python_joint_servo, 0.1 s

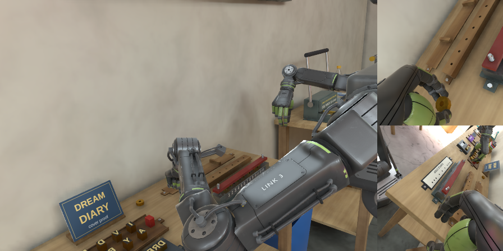R joints 66 59 -53 66 110 -101 -89, 471 -392 155, 0 0 -100, -14 99 0, 40, tips 15 19 125, 23 74 125, 6 75 126, -10 40 66, -21 39 60. L joints 41 51 -45 107 56 -65 12, 505 216 71, 0 0 -100, -87 50 0, 19, tips 15 -29 124, 24 -62 126, 7 -64 125, -9 -40 60, -21 -40 55. Torso joints 430. Base. Camera -66 756 538, 67 -68 -29, -73 -68 -8
right.servo_j([1.157, 1.026, -0.922, 1.151, 1.911, -1.770, -1.557])
right.gripper.move(0.040)
right.move_thumb(0.015, 0.019, 0.125)
right.move_index(0.023, 0.074, 0.125)
right.move_middle(0.006, 0.075, 0.126)
right.move_ring(-0.010, 0.040, 0.066)
right.move_little(-0.021, 0.039, 0.060)
left.servo_j([0.720, 0.892, -0.778, 1.860, 0.977, -1.126, 0.213])
left.gripper.move(0.019)
left.move_thumb(0.015, -0.029, 0.124)
left.move_index(0.024, -0.062, 0.126)
left.move_middle(0.007, -0.064, 0.125)
left.move_ring(-0.009, -0.040, 0.060)
left.move_little(-0.021, -0.040, 0.055)
torso.move(0.430)
base.move(0.000, 0.000, 0.000)

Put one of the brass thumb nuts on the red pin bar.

right.servo_j([1.157, 1.026, -0.923, 1.149, 1.911, -1.770, -1.557])
right.move_thumb(0.015, 0.019, 0.124)
right.move_middle(0.006, 0.074, 0.125)
left.servo_j([0.800, 0.825, -0.791, 1.909, 0.971, -1.238, 0.266])
left.gripper.move(0.004)
left.move_thumb(0.016, -0.046, 0.119)
left.move_index(0.023, -0.054, 0.123)
left.move_middle(0.006, -0.055, 0.122)
left.move_ring(-0.009, -0.041, 0.057)
left.move_little(-0.021, -0.041, 0.053)
